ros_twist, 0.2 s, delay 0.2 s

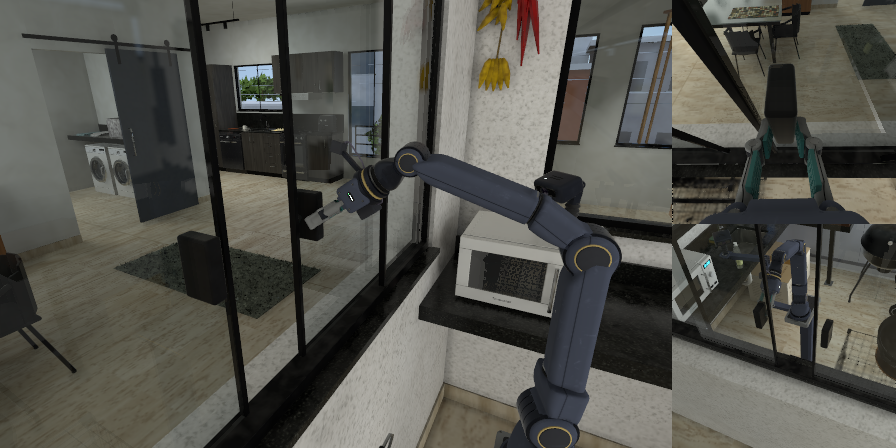R 559 27 1447, 82 3 -57, 2 -100 -1, 28. Camera 166 632 1691, 47 -81 -34, -87 -50 -2

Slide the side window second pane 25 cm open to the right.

twist: {linear: {x: 0.002, y: -0.206, z: 0.000}, angular: {x: 0.00, y: 0.00, z: 0.00}}
gripper: {position: 0.018}
